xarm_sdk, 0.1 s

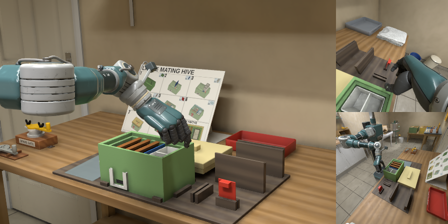R 499 -508 179, 39 0 -92, -1 -100 -1, 26, tips 15 19 125, 15 75 125, 6 44 75, -10 41 66, -21 39 60. Base. Camera -405 -1173 553, 77 59 -25, 60 -80 -4
arm.set_servo_cartesian([498.8, -508.3, 179.0, -179.6, -23.2, -0.6])
arm.set_gripper_position(226)
arm.move_thumb(15.5, 18.8, 124.5)
arm.move_index(15.2, 75.0, 125.3)
arm.move_middle(6.5, 43.9, 74.7)
arm.move_ring(-9.7, 40.6, 66.0)
arm.move_little(-21.1, 38.7, 59.7)
base.move(0.0, 0.0, 0.0)

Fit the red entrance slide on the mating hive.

arm.set_servo_cartesian([506.2, -563.5, 177.4, -179.7, -26.7, -0.6])
arm.move_thumb(15.6, 18.7, 124.5)
arm.move_middle(6.4, 43.9, 74.8)
arm.move_ring(-9.7, 40.8, 65.8)
arm.move_little(-20.8, 38.6, 59.7)
base.move(0.1, -0.1, 0.0)
